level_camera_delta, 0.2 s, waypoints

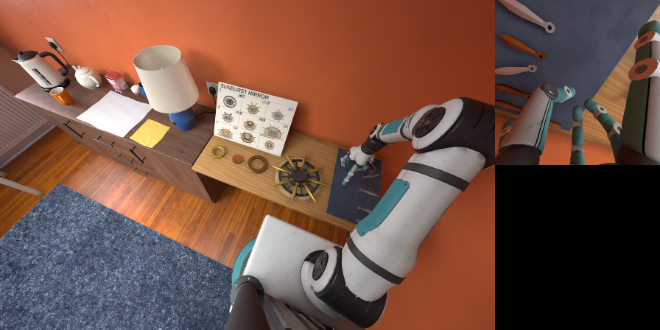R 519 766 435, 0 100 1, -64 -1 77, 24, tips 0 -20 147, 113 -37 129, 12 16 147, -12 17 147, -112 -36 129. Base. Camera 830, 0 87 50, 100 0 0

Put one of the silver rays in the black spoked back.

R564501488499529500499t500501500i499501500m500500500r500500500l501500500 B500500500
